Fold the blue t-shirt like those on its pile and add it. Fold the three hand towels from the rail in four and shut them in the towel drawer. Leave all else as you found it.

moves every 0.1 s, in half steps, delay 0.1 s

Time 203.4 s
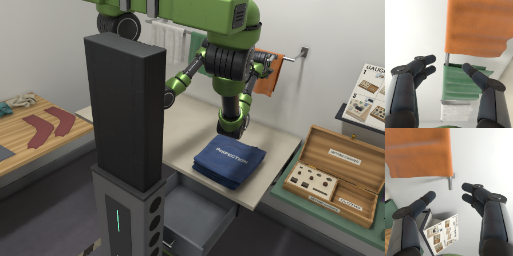C532 R609618611555504584502400503050t500466645i512533647m488533646e550645498 L559618644554504584498600497050t500534645i512467647m488467646e474644548

hold
hold
hold
hold
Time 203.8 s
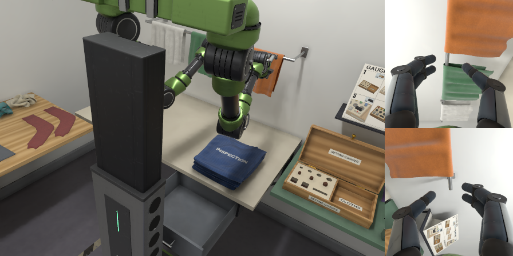C532 R610618612555504584502400503050t500466645i512533647m488533646e550644499 L559618645554504584497600497050t500534645i512467647m488467646e475643548

hold
R503492508 L505492507
R511490520496500502500 L513490522496500502500
R523484541492500506500 L524484539490500505500
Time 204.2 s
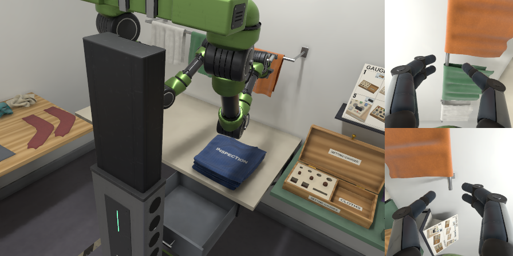C532 R610617612555504584502400503050t500466645i512533647m488533646e550644499 L560618645554504584498600497050t500534645i512467647m488467646e475643548

R528482553484500510500 L532480551484500510500
R528478559481500513500 L535478554481500513500
R524478555477500514500 L533478550478500516500
R520478547476500516500 L527478542476500516500
